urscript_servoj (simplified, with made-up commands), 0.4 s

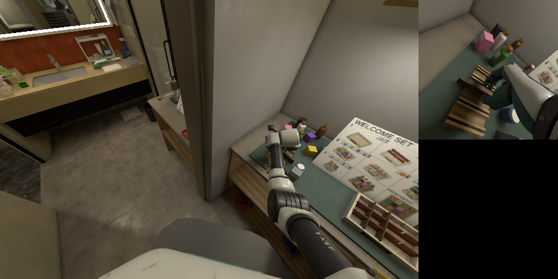R joints 38 1 53 -24 -63 45, 630 -307 69, 0 0 -100, 77 -64 0, 21, tips 15 29 124, 24 64 126, 6 65 125, -10 41 65, -22 39 60. Torso joints 436. Base. Camera 70 12 717, 65 13 -75, 20 -98 0
servoj([0.6607, 0.0228, 0.9260, -0.4228, -1.0957, 0.7821])
rq_move(200)
set_thumb([0.015, 0.029, 0.124])
set_index([0.024, 0.064, 0.126])
set_middle([0.006, 0.065, 0.125])
set_ring([-0.010, 0.041, 0.065])
set_little([-0.022, 0.039, 0.060])
set_torso([0.436])
set_base([0.000, 0.000, 0.0000])

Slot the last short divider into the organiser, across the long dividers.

servoj([0.6601, 0.0236, 0.8632, -0.4381, -1.0364, 0.8140])
rq_move(199)
set_thumb([0.015, 0.028, 0.124])
set_little([-0.021, 0.039, 0.060])
set_base([0.000, 0.000, 0.0002])
